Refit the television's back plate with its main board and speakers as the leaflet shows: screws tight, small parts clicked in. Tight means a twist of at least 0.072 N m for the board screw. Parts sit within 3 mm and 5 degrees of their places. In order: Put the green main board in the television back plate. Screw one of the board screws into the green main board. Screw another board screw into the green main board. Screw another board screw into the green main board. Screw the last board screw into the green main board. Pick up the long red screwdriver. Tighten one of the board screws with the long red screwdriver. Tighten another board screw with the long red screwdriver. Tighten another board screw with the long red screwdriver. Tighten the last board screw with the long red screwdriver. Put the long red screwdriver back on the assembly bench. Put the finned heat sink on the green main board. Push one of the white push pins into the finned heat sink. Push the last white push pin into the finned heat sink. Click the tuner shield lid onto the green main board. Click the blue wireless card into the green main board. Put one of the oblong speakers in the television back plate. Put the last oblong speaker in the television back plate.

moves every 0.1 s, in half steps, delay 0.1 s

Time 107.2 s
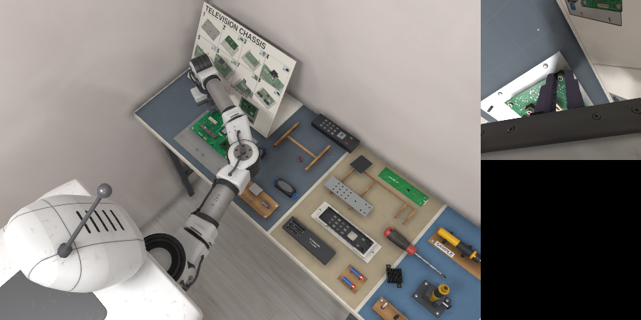C560 R442814483500600499585500553014e474758400

R500500500499372502500
R499500502500370500500
R500500500500370500500
R500500500500370500500
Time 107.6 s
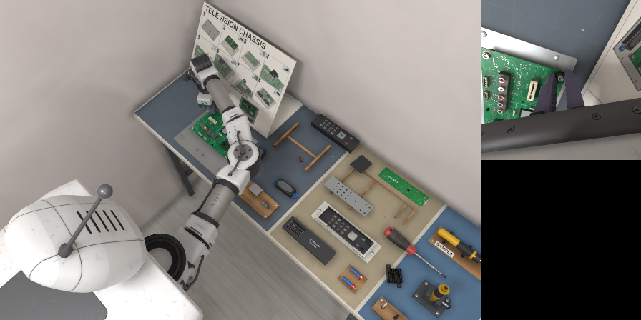C560 R442814483500600499512501599014e474758400

R500500500499372502500
R500500500500372500500
R500500500500370500500
R500500500500370500500
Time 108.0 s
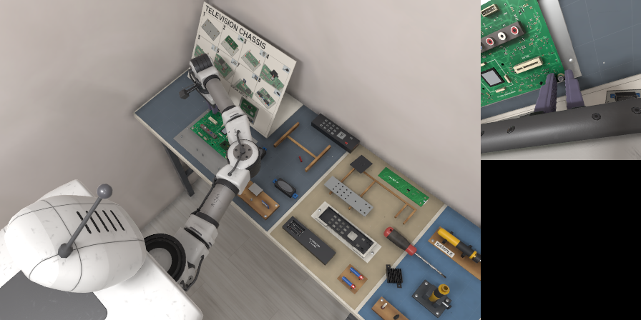C560 R442814483500600499431501572014e474758400

R500500500499370502500
R500500500499372502500
R500500500500398500486
R500500500500444500500
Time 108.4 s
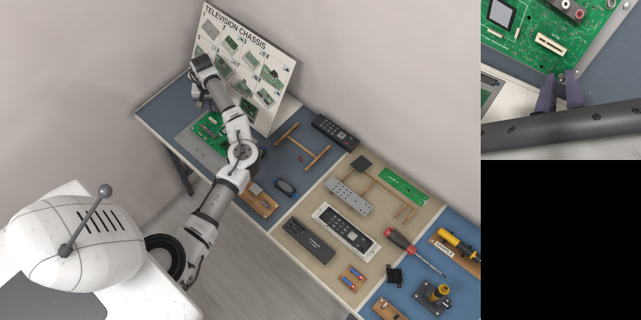C560 R442814483500600499400500493014e474757400

hold
hold
hold
hold
R500500500500526500500
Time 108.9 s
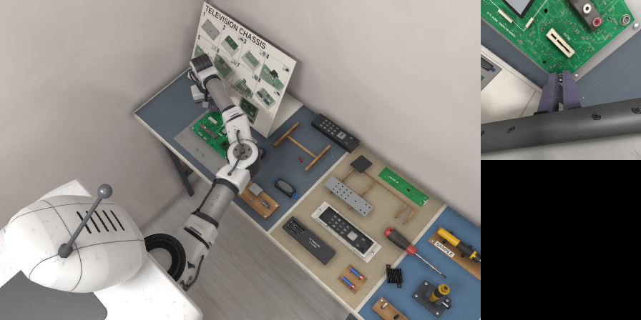C560 R442814483500600499402499478008e474757400

R500500500500574500500
R500500500501612498500e503506499
R500500500501628498500
R500500500500630500500
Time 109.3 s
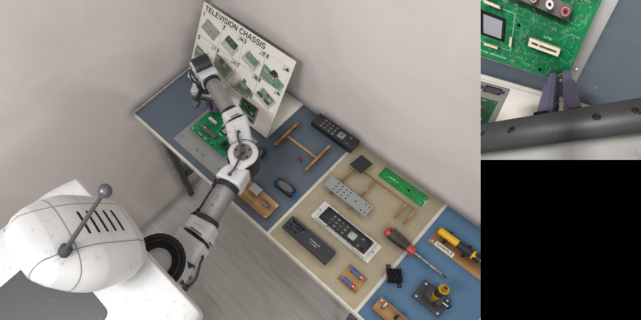C560 R442814483500600499405501531008e474757400

R500500500500630500500
R500500500500628500500
R500500500500628500500
R500500500500630500500
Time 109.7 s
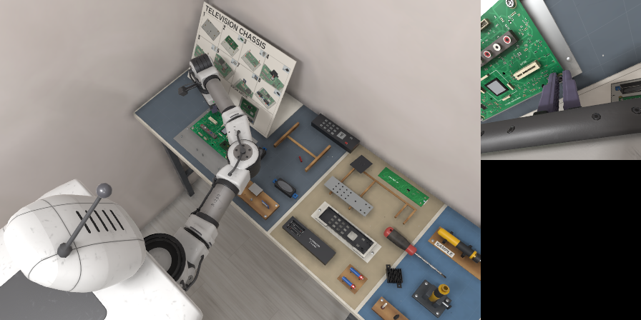C560 R442814483500600499464501593008e474758400

R500500500500630500500
R500500500500630500500
R500500500501628498500
R500500500501628498500
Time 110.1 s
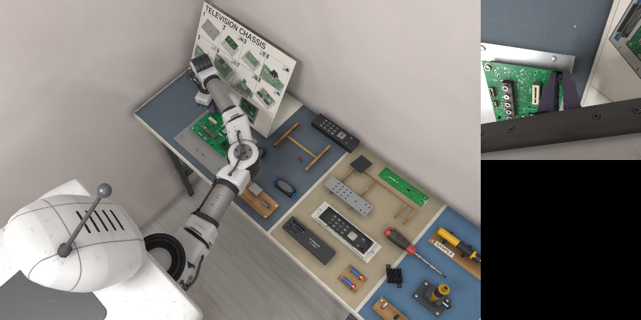C560 R442815483500600499550501587008e474758400

R500500500500630500500
R500500500500630500500
R500500500500630500500
R500500500500630500500
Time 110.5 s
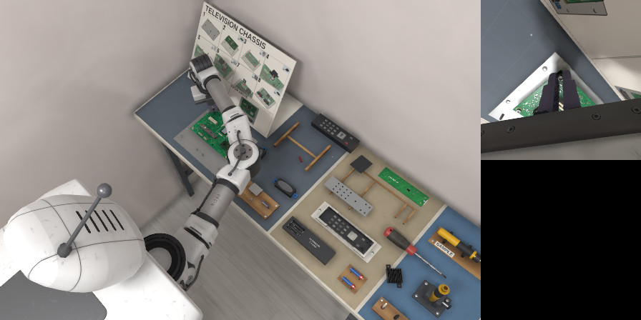C560 R442815483500600499599500516008e474758400

R500500500500630500500
R500500500498628499500
R500500500498628499500
R500500500499630497500
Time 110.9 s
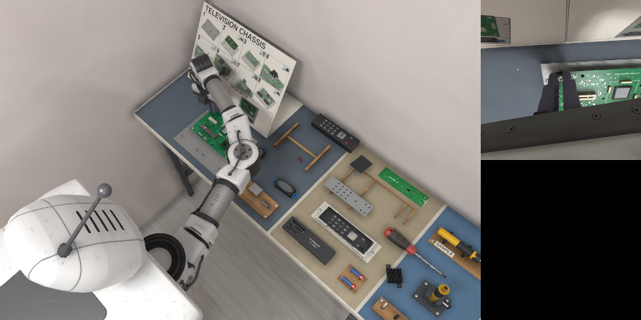C560 R442815483500600498575499434008e474757400

R500500500501630498500
R500500500501630498500
R500500500500628500500
R500500500500628500500
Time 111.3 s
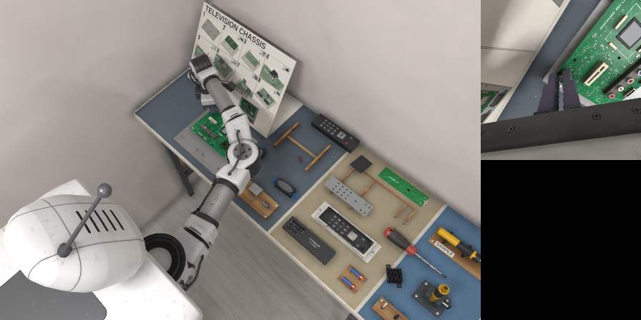C560 R442815483500600499495499400008e474757400

R500500500500630500500
R500500500500604500500
R500500500500556500500
hold
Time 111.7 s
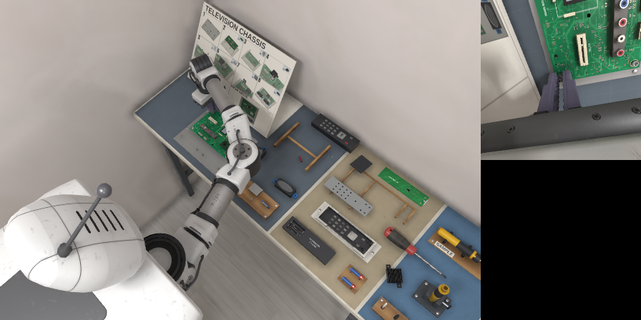C560 R442815483500600499427499432008e474757400

hold
hold
R500500500500500500510
R500500500500500500506
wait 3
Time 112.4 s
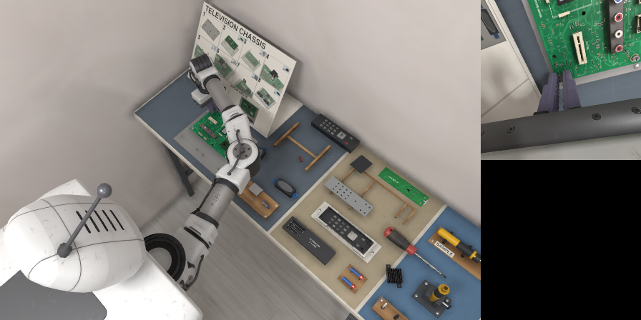C560 R442815483500600499425499434010e474757400

hold
R500500500500474500500
R500500500500426500500
R500500500500388500500
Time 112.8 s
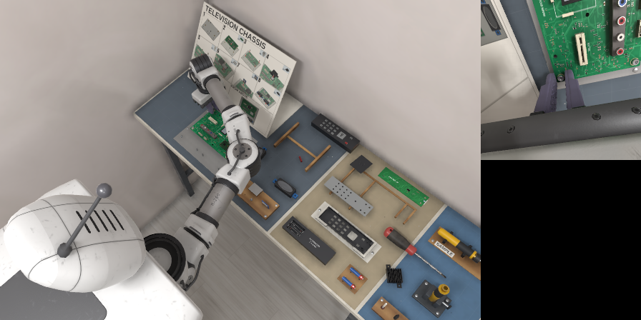C560 R442815483500600499433499426014e474757400

R500500500500374500500
R500500500500372500500
R500500500500370500500
R500500500500370500500
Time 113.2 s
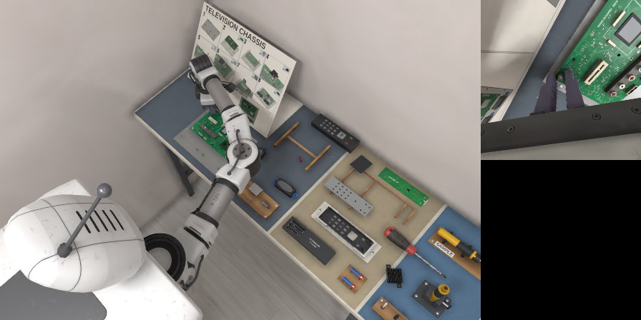C560 R442815483500600499513499401014e474756400

R500500500500370500500
R500500500499370502500
R500500500499370502500
R500500500500372500500
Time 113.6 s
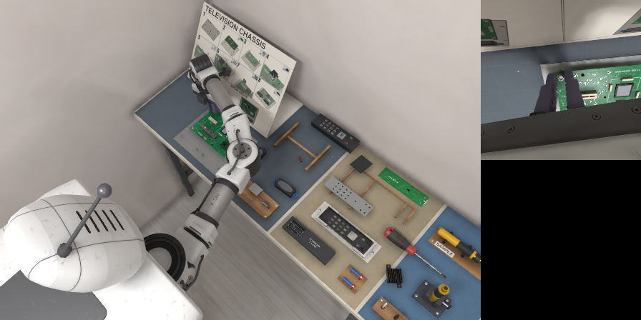C560 R442815483500600498585499448014e474756400

R500500500500372500500
R502500501500370500500
R500500500500370500500
R500500500500370500500
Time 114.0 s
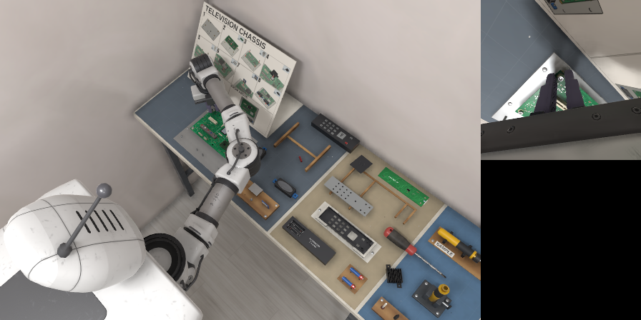C560 R442815483500600498594500533014e474756400

R500500500499370502500e503520499
R500500500499370502500
R500502500499372502500
R500498500500372500500
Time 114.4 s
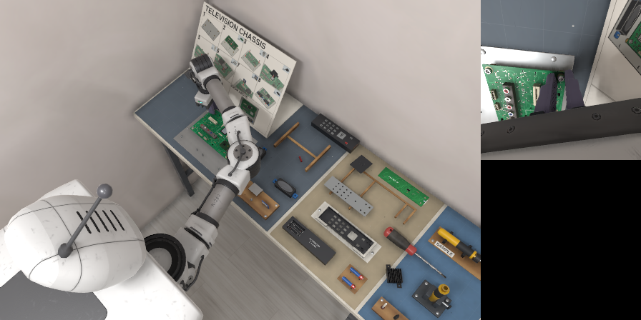C560 R442815483500600498533502594014e474758400

R500500500500370500500
R500500500500370500500
R500500500500370500500
R500500500499372502500
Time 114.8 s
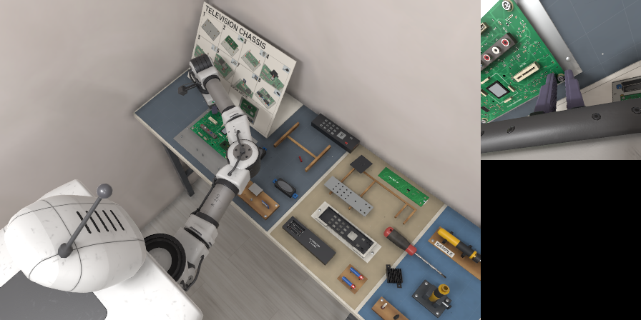C560 R442815483500600499448501585014e474758400

R500500500499372502500
R500500500500372500500
R500500500500370500500
R500500500500396500486
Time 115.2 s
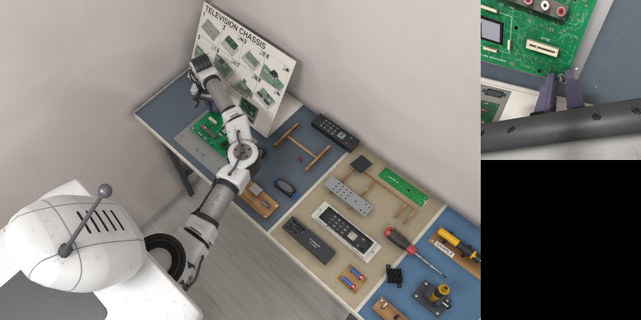C560 R442815483500600499401500514014e474757400

R500500500500444500500
hold
hold
hold
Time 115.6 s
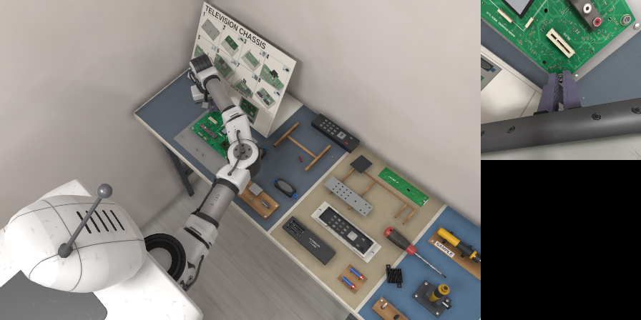C560 R442815483500600499402500478008e474757400

hold
R500500500500526500500
R500500500500574500500e500506500
R500500500500612500500
R500500500500626500500
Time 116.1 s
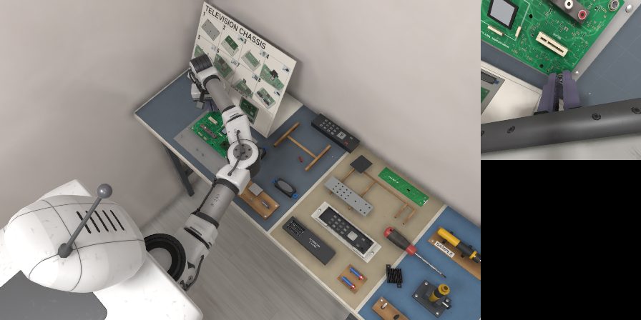C560 R442815483500600499400500510008e474757400

R500500500500628500500
R500500500500630500500
R500500500500630500500
R500500500500630500500
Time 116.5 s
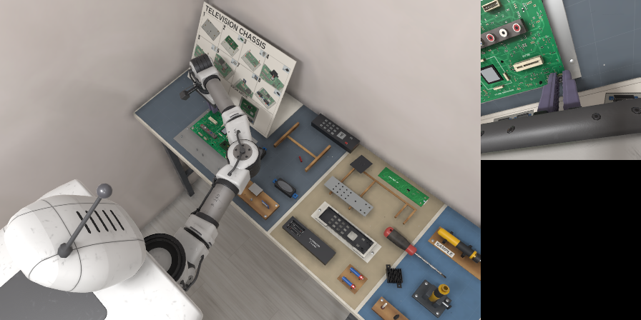C560 R442815483500600499444501583008e474758400

R500500500500630500500e503506499
R500500500501630498500
R500500500501628498500
R500500500500628500500
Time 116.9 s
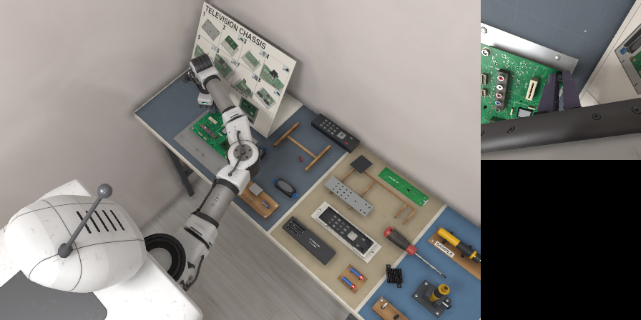C560 R442815483500600498519502598008e474758400

R500500500500630500500
R500500500500630500500
R500500500501630498500
R500500500501628498500
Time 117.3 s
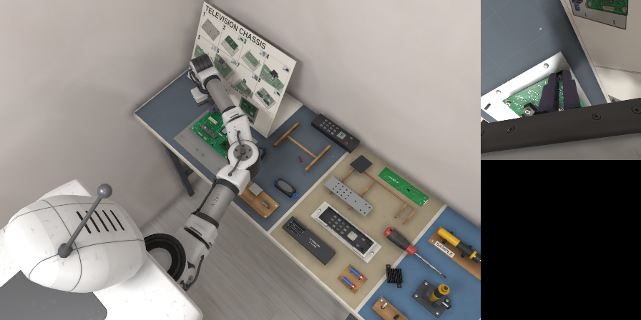C560 R442815483500600498593501537008e474758400

R500500500501628498500
R500500500500630500500
R500500500500630500500
R500500500500630500500
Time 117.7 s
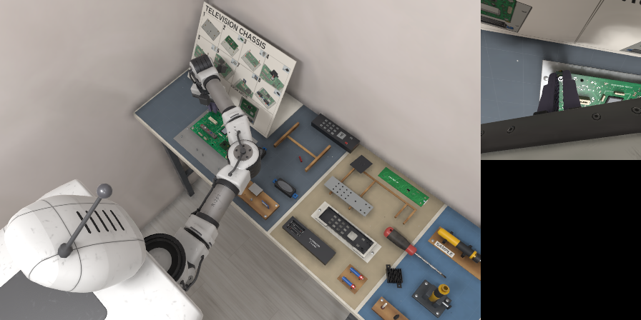C560 R442815483500600499588500452008e474758400

R500500500500630500500
R500500500500630500500
R500500500498628499500
R500500500498628499500
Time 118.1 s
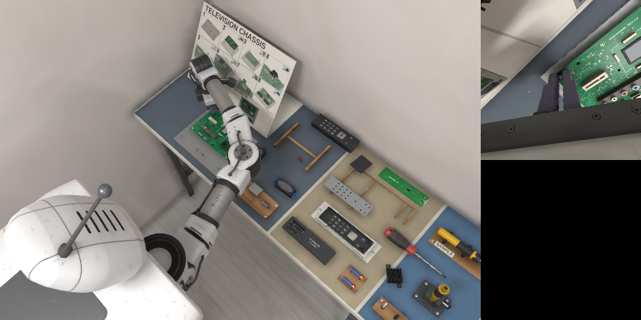C560 R442815483500600499518499402008e474758400

R500500500500630500500
R500500500501630498500
R500500500500602500500
R500500500500556500500
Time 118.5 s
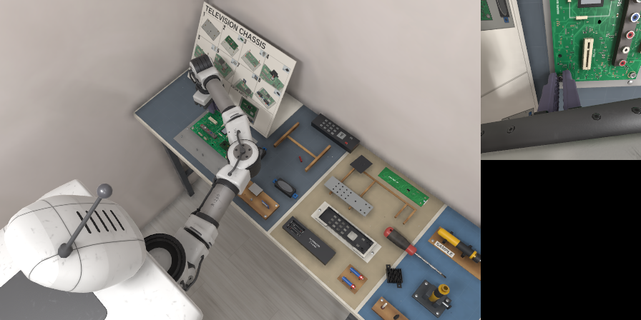C560 R442815483500600499435499424008e474757400

hold
hold
Re496528502
hold
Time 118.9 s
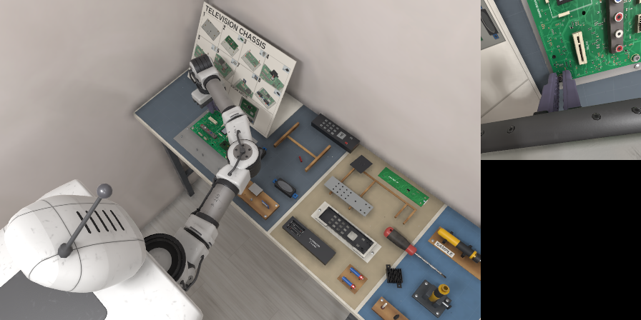C560 R442815483500600499425499434008e474757400

hold
hold
R500500500500500500510
R500500500500500500506
hold
